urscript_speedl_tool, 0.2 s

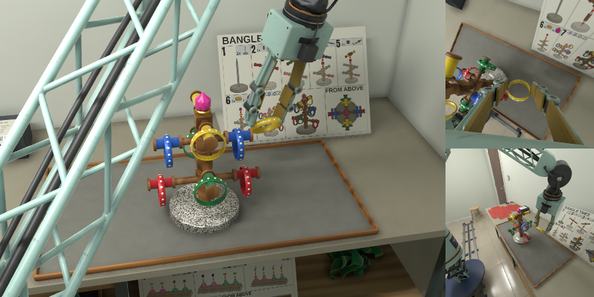R 107 643 1061, -26 97 1, 84 22 49, 70. Camera 1642, 1 57 82, 100 -1 0

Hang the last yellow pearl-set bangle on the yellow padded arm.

speedl(in_tool([0.154, -0.055, -0.021, -0.12, -0.62, 0.37]), a=5)
rq_move(166)
